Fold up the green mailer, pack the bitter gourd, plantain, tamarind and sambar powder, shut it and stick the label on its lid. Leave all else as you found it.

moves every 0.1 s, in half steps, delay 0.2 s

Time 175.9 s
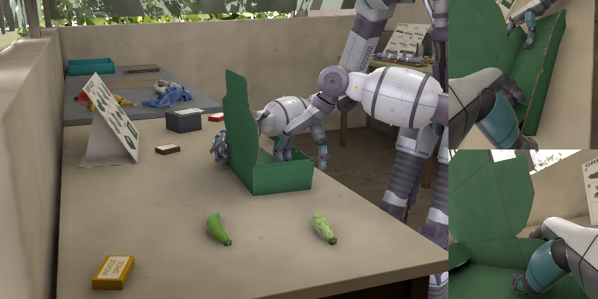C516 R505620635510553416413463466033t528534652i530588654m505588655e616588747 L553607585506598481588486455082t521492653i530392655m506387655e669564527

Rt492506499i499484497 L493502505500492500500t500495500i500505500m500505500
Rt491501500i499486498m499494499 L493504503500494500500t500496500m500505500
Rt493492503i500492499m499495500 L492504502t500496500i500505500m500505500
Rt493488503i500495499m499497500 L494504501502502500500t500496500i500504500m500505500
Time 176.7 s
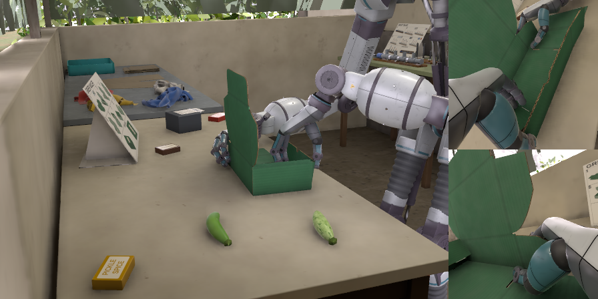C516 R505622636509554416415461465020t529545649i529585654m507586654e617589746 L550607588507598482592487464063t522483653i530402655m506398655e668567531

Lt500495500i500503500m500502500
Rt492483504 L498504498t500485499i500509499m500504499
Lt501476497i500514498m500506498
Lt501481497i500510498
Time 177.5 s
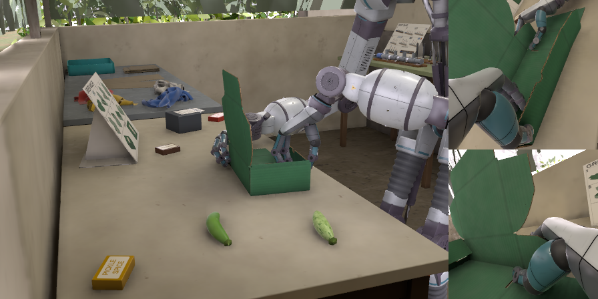C516 R505622636509554416415461465022t530544650i529586655m506586654e617589747 L550608587505598482591488461034t523466651i530418653m506407653e668567530

L496504503500506492500t499502501
Rt491483503 L496508501497504486500t499502501i500499501m499501501
L496510499495498483500
L494510499493492483500t500508500i500489500m500495500
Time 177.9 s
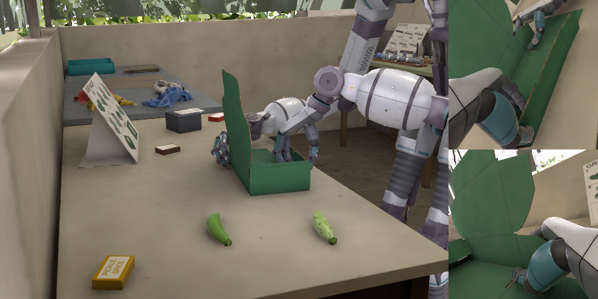C516 R505622636510554416415461465023t530543650i530586655m506587654e617589747 L550608588507598482590486458034t522469652i530417654m506411654e667566530

L493510497491488483500i500489500
L495510495489486486500t500507500
L495508495491486487500t500501501i500500501m500501501
L495506497494488491500t500502500i500499500m499498501
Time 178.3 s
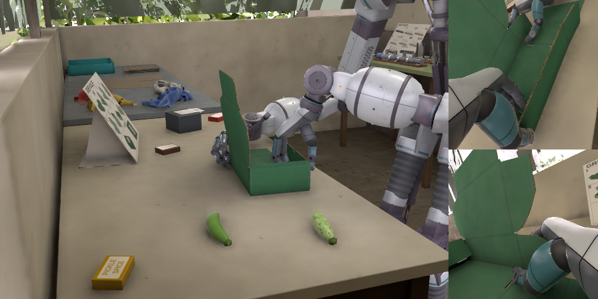C516 R505622636510554416414461465023t531543650i530586655m506586654e617589747 L550609587519596478589474463046t522475653i530409654m506408654e660566532

Lt500502500i500499500m499498501
hold
Lm500498500
Lm500498500
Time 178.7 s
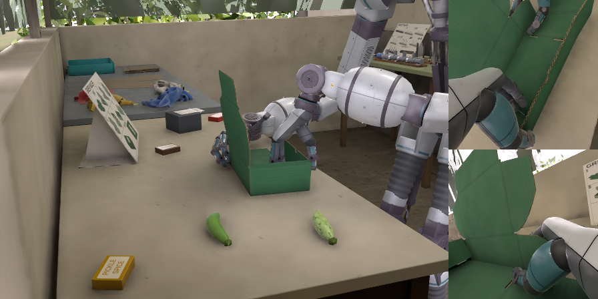C516 R505622636510554416414461465023t531543650i530586655m506586654e617589747 L550610587526593476590467472051t521478653i530406654m506406655e655566534

L497504496504496499500
L496506491514488497500
L498508488514484499500
L498510490508484500500
L498510492502486502500
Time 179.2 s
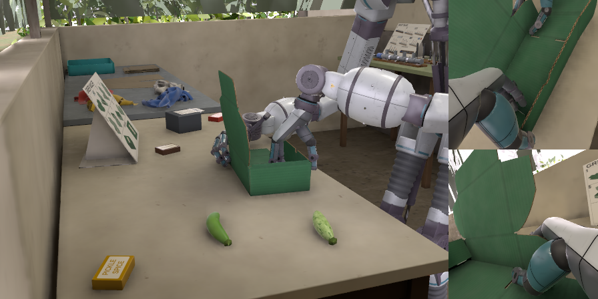C516 R505622636510554416415461465023t531543650i530586655m506586654e617589747 L549610586528594480591468473054t521479653i530405654m506404654e656566534

L498510492502488502500
L500510492500492502500
hold
L499506496500498498500
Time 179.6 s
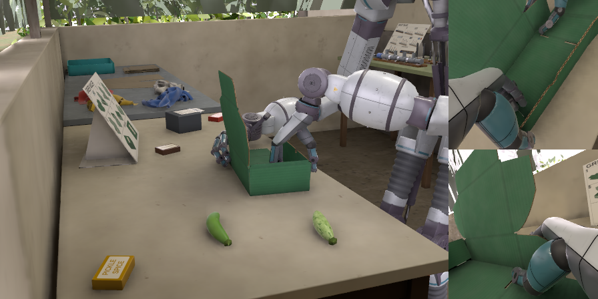C516 R505622636509554416414461466023t531543650i530586655m506586654e617589746 L549611585528595487593470481054t521479653i530405654m506404654e659568535

L499506496500498498500m499500501
Lt500501500i500499500
L501504496498506500500t500504500i500496500m498497500
L503502495497518505500t500501500i500499500m499499500
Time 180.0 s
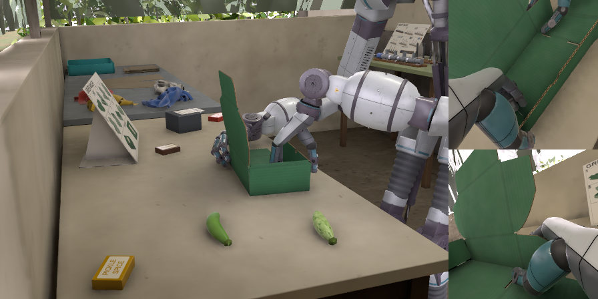C516 R505622636509554416414461466023t531543650i530586655m506587654e617589746 L549612585528595488594470483054t521479653i530405654m506404654e660568535

L507502493499524506500t500503500i500497500m499496500
L508502490499520504500t500501500i500499500m499498500
L506502489501522504500t500504500i500496500m499495500
L505502485503530504500t500501500i500499500m499498500
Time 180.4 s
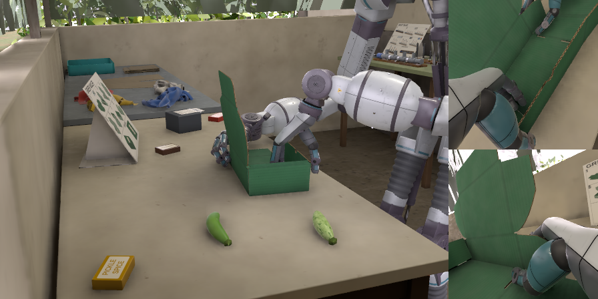C516 R505622636509554416414461466023t531542650i530586655m506587654e617589746 L550611584523596484593473473058t521481653i530403654m506402655e662567533

L504502481505538503500t500504500i500497500m500496500
L502502479507542503500t500501500i500499500m500498500
L498502478506546501500t500503500i500497500m500497500
L492504479506550499500t500499500i499500500m500497500
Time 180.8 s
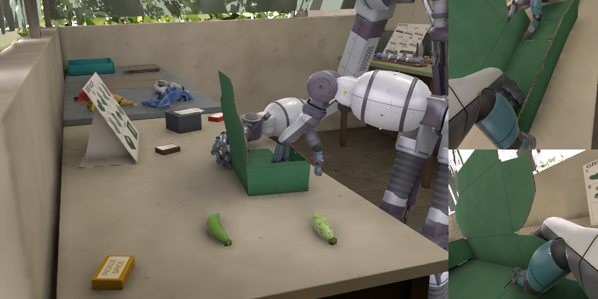C516 R505622636509554416414461466024t531542650i530586655m506587654e617589746 L551611581517597481586476454064t521484653i530400654m505397654e665564528

L486504482506548499500i500501500m500503500
L485504487506540497500t500499500i500501500m501500500
L486504492504534497500t500497500i500503500
L487504496502528498500t500494500i500504500m500501500
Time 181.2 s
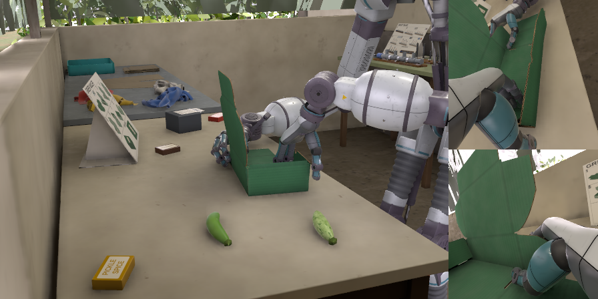C516 R505622636509554416414461466024t531542650i530586655m506587654e617589747 L550611577510598480566479428068t521485653i530399654m505394654e663559524

L487504498502526498500
L487502496501526496500
L485502499501526496500
L485502499502526498500
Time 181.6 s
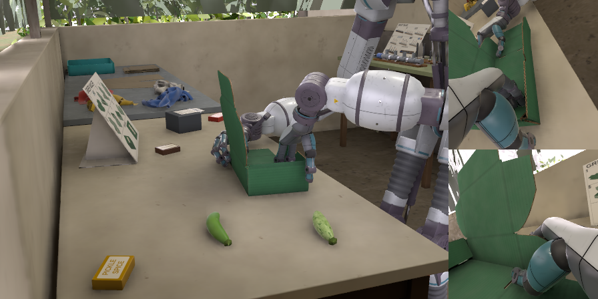C516 R505622636509554416414461466024t531542650i530586655m506587654e617589747 L548612576507598480548479415061t521480653i530403655m506395654e658556523

L485504499502524498500t500496500i500503500m500503500
L484502499500520498500m500503500
L482502499500520498500i500504500m500503500
L482502499500520500500t500497500i500504500m500503500e472488503
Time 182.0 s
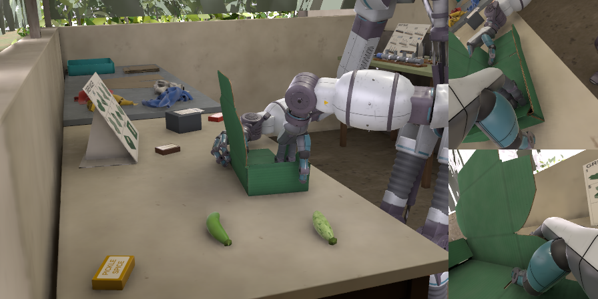C516 R505622636510554416414461465024t531542650i530586655m506587654e617589747 L546612576505598480531480407058t521478653i530403655m506397654e652554524

L480504500498516502500t500497500i500504500m500503500
L474502501495510507500t500496500i500504500m500503500
L478504500495506505500t500496499i500504499m500503499
Lt500496499i500504499m500503499
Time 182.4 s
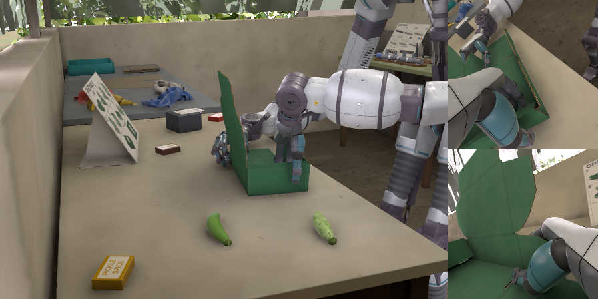C516 R505622636510554416414461465024t531542650i530586655m506587654e617589747 L542612576501598479518479404050t522474653i530407655m506401655e647552525

L496502499i500504500m500503500
hold
Lt500499500m500502500
L496502499504500501500t500498500i500504499m500502500
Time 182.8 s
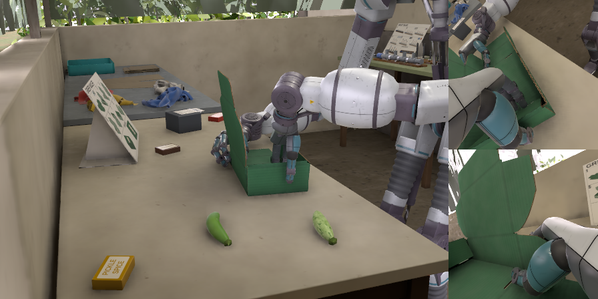C516 R505622636510554416414461465024t531542650i530586655m506587654e617589747 L539612576499597477516478404042t522470652i530410654m506404654e645552526

L491500496509502502500
L485500495509502504500t500497500i500504499m500502500
L477500494504502509500t500496500m500502500
L471502495501502514500i499503500
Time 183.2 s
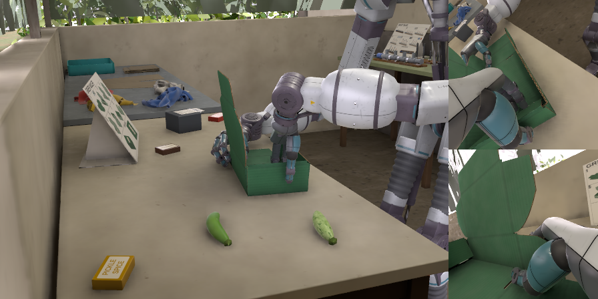C516 R505622636510554416414461465024t531542650i530586655m506587654e617589747 L539612576498598480515480403039t522469652i530412654m506406654e645552526

L466502494499500516500t500494499i499504500m500502500
L462502495499500518500t500492499i500504500m500503500
L461502497500500520500t499490498i500505500
L463504497500500520500t499488497m500503499
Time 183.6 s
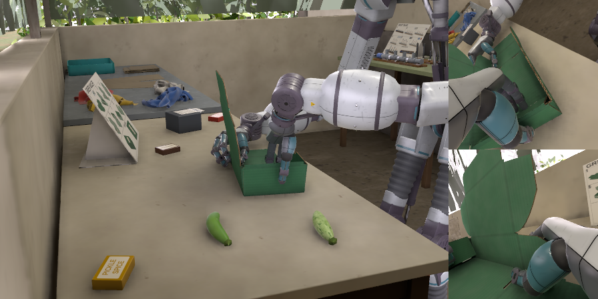C516 R505622636510554416414461465025t531541650i530586655m506587655e617589747 L533611575489598482516484403037t523469653i530415654m506408654e645553526

L465504499500500520500i500504499m500503499
L468504502498502521500
L472504503497502519500t500491498i500501499m500500501
L480502504498500513500t500492499i500499501
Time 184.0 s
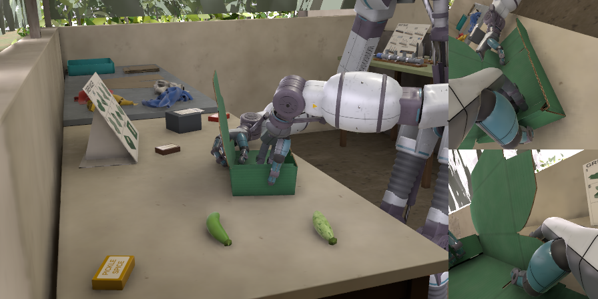C516 R505622637510554416414462465026t531540650i530587655m506587655e617589747 L526611573476595482518486403034t522469653i530418654m506412653e647555527

Lt500493499i500498501m500498501
hold
Lt500494499i500499500
Lt499495499i500499500m500499500
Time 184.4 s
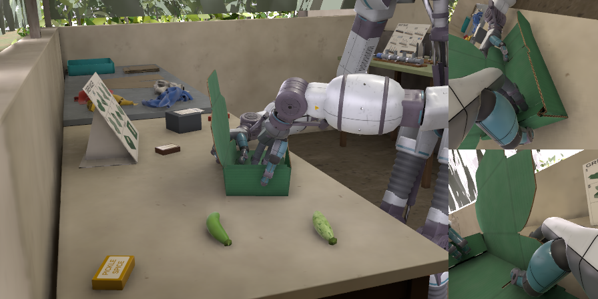C516 R505622637510554416414462465026t532540650i530587655m506587655e617589747 L522611573468593480519486403036t522471653i530417654m506412654e648556527

L498504500502518498500t500498500
L503504495502542491500t499500500
L500502492504544487500t500501500
L493502495507526482500t500500499
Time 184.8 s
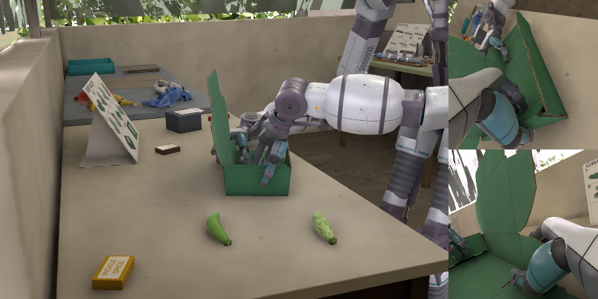C516 R505622637510554416414462465026t532540650i530587655m506587655e617589747 L522611573467593482515486402038t522472653i530416654m506411654e647555527

L489504498507508482500t500501500i500501500
L489504498508502486500t500501500i500500499m500498500
L485502499506502489500t500505500i500496500m500495500
L480502500i500492500
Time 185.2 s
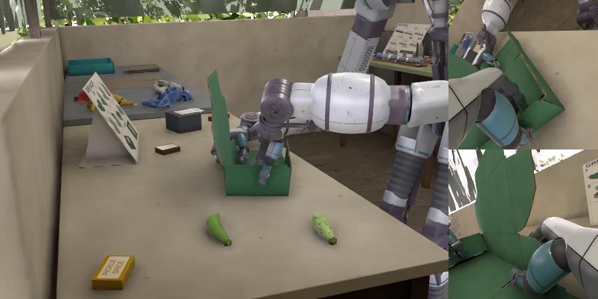C516 R505622637510554416414462465026t532540650i530587655m506587655e617589747 L522611572473596492494490401039t522472653i530415655m506411654e639552529

L472502501499500496500i500492500m500498500
L470504502i499494500
L476504501i499497500m500502500
Lm500501500
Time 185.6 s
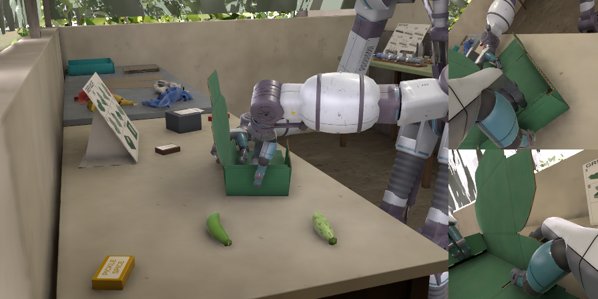C516 R505622637510554416414462465026t532540650i530587655m506587655e617589747 L519611572478597495492493401049t521476653i530407655m506406654e633550532

hold
L498502498i500501500
Li500502500
Li500503500m500501500
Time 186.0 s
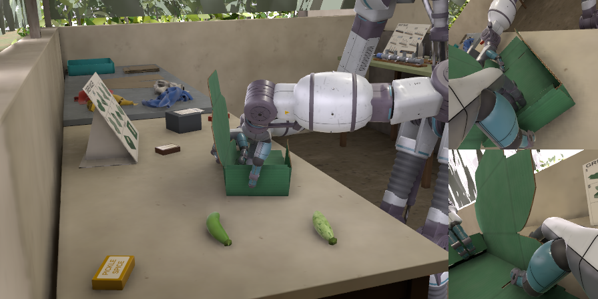C516 R505622637510554416414462465026t532540650i530587655m506587655e617589747 L516611573479598495493493401051t521477653i529404655m506407654e630550533

hold
L498502498i501503500
Li501504500
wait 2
Li500503499
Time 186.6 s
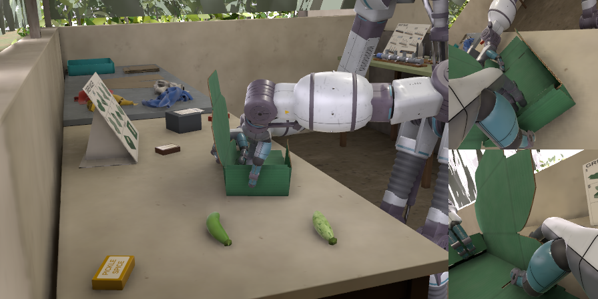C516 R505622637510554416414462465026t532540650i530587655m506587655e617589747 L516611573478597494493493401049t521477653i530406655m506408654e630550533

L496502499
L485502499501500506500i499503499
L473502499502500512500i499501500
L471504499503500514500t500497500i500502500m500501500
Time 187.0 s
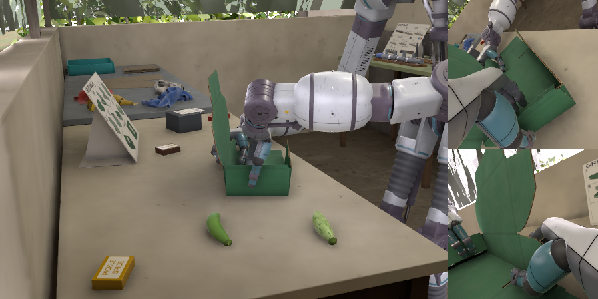C516 R505622637510554416414462465026t532540650i530587655m506587655e617589747 L515611573478597494493493401048t522477653i530408654m506408654e630550533

L473504499503500514500t500494500i500503500m500502500
L482504501498500513500i500503500
L490502502496498511500t500495500i500503500m500502500
L498504500492496512500t500496500i500504500m500503500
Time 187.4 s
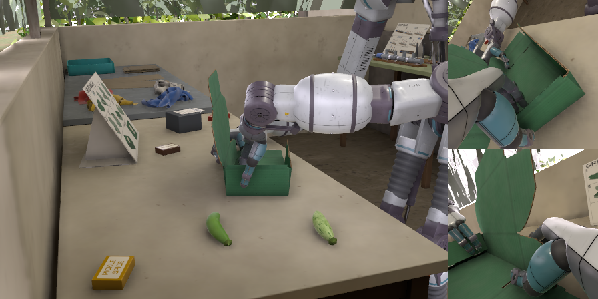C516 R505622637510554416414462465026t532540650i530587655m506587655e617589747 L510611573469595496493494400044t522473653i530409654m506409654e630551534

L500504498490496514500e525504483
L500504500488496514500t500497499i500505499m500503499
L498504500490496512500t500496499i500505499m500503499
L500506498492496512500
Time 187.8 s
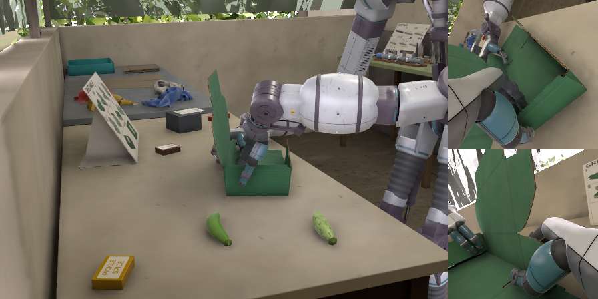C516 R505622637510554416414462465026t532540650i530587655m506587655e617589747 L509611573461591490496487401037t522469653i530411654m506412654e634552533

L499504496494496513500t500496499m500502500
L499504496497498515500t500495499i500504499
L499502494499500515500i499505499m500501500
L500504492503502514500t501495499i499506499m500502500
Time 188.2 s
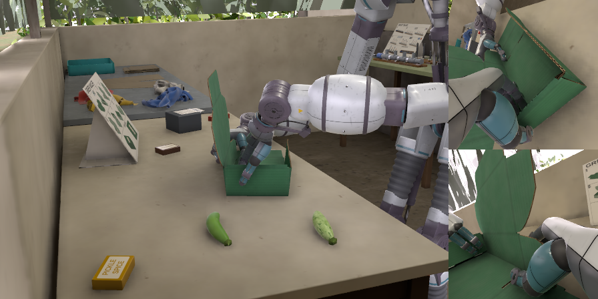C516 R505622637510554416414462465026t532540650i530587655m506587655e617589747 L509611573453587484501482402033t521467652i530413654m506415653e639553531

L502504489507502515500t501495499i499507499
L502504489512506518500t501495499m500502500
L504504487518512521500t500495499i500508499m500502500
L501510484531516523500i500509499m500502500
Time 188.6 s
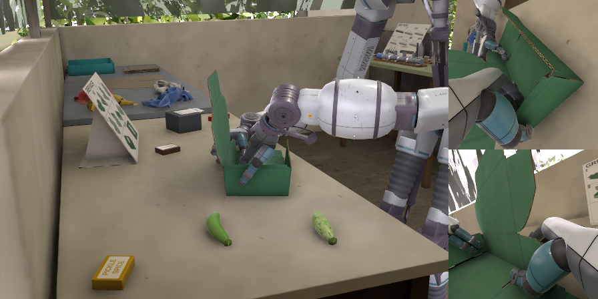C516 R505622637510554416414462465026t532540650i530587655m506587655e617589747 L509611572444582487501485401028t522464652i529414654m506417653e644556529

L499514482537516522500t500494499i500510498m500502499
L497514486525510516500t501494499i500512497m500503499
Lt501494499i500512497
Lt501494499i500513497m500503500
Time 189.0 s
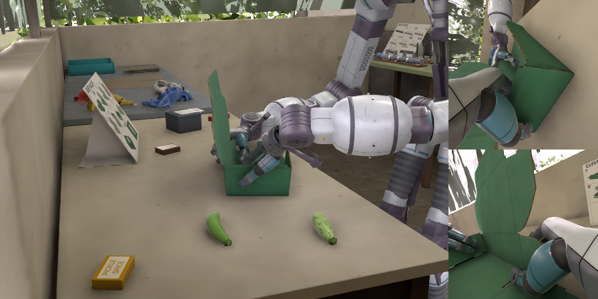C516 R505622637510554416414462466026t532540650i530587655m506587655e617589747 L510612570433573510492506401022t522460651i529415654m506419653e651562532

Lt501493498i500513497m500503499
Lt501492498i500514497m500504499
Lt501491498m500504499
Lt501490497i500514496m500504499
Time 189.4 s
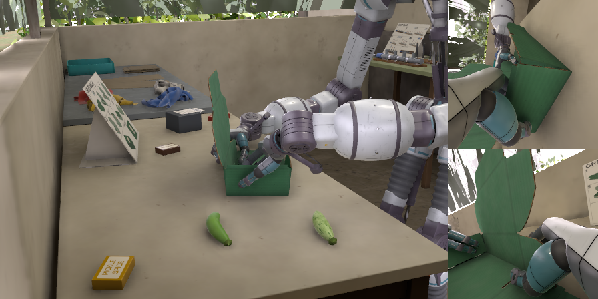C516 R505622637510554416414462466026t532540650i530587655m506587654e617589747 L509612570431572511491507401019t522458651i530417654m506421653e652563533

Lt502489497i499515496m500505499
Lt502488497i499516496
Lt502487496i499516495
Lt502485496i500517495m500506498
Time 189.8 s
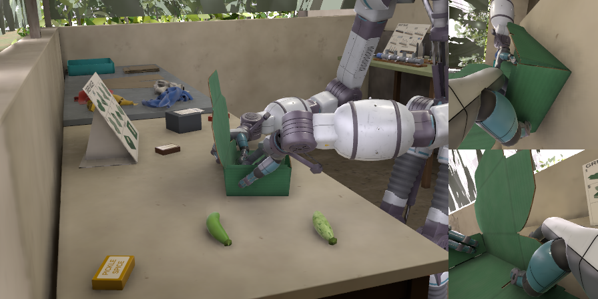C516 R505622637510554416414462466026t532540650i530587655m506587654e617589747 L509612570431572511491507401017t521458651i530419654m506422653e652563533

Lt503484496i500518495
Lm500506498
hold
Lt503484495i499518494m501508498
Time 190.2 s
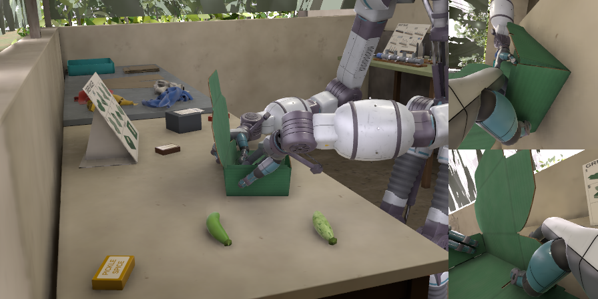C516 R505622637510554416414462466026t532540650i530587655m506587654e617589747 L510612570431572511491507401015t521457651i530420655m506423653e652563533

L498502498
L506502499500496500500
L514502499500492500500
L524502499500488500500
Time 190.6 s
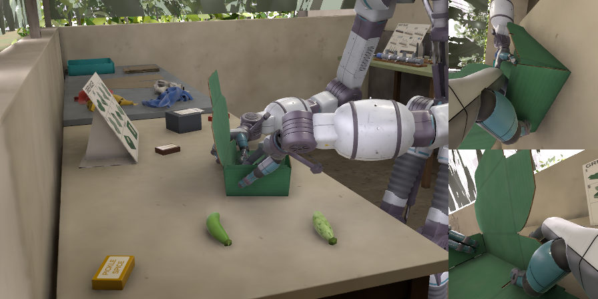C516 R505622637510554416414462466026t532540650i530587655m506587654e617589747 L510612570431572511491507401014t521457652i530421655m506424654e652563533

L531502500502488500500
L535502501502486500500
Rt489488503i500502500m500501500 L535502503500484500500
L538502505500482500500e554500484
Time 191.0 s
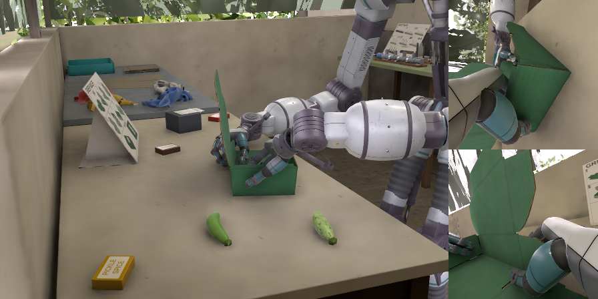C516 R505622637510554416414462466026t532540650i530586655m506587654e617589747 L515612570430572505499507400013t521456652i530422655m506424654e659565531

Rt490488503i500501500m499500500 L540502505500482500500
Rt488484503i500501500m500501500 L542502506502482500500
Rt486482503 L543504510502482500500
Rt484479503m500501501 L541504511500482500500
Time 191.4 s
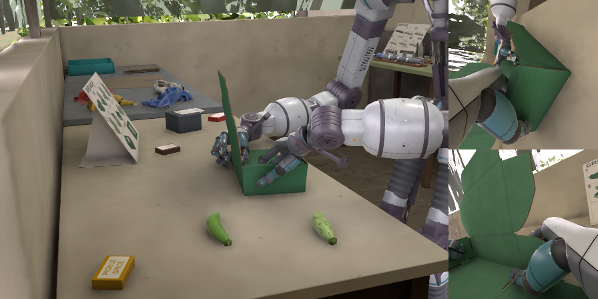C516 R505622636510554416414462465027t533540651i530588655m506588654e617589747 L523612571430572496512506401012t521456652i530422654m506424654e669565528

Rt482477503 L537502511500482500500
Rt480475503m499500501 L533500512502484500500t504483495i500517494m500509496
Rt478474502 L531502512502486500500
Rt476472501m500499500 L529502511500488500500
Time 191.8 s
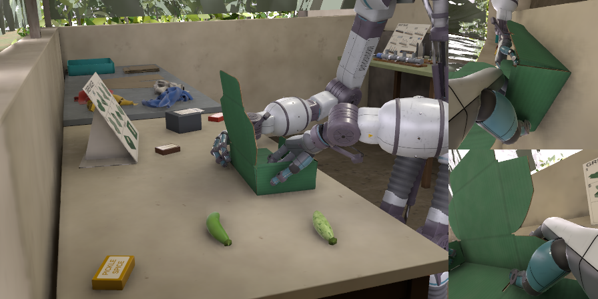C516 R505622636510554416414462465030t533538652i530588655m506589655e617589747 L531612573431572487525507403012t521456651i530423654m506424654e680566527

Rt474471500 L524502510500490500500
Rt472470500 L513502506
Rt470469499
Rt468468498
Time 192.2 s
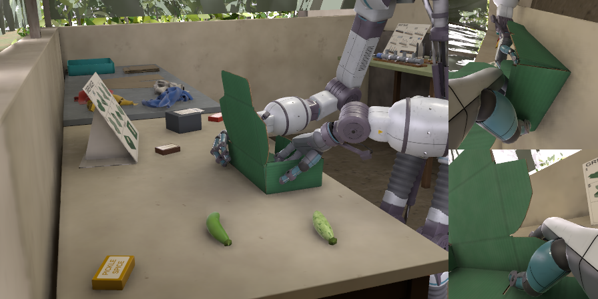C516 R505621636510553416414463466033t532535652i530588655m506588655e616588747 L536612575432571482532507406011t521455652i531423654m506424654e687569529

Rt466468497
R506526501t464467496m500500499
R514500499505506503500t463462495i499504500m500504500 Lt505485495m500510496
R524470499505516503500t461457493i499507500m500508500
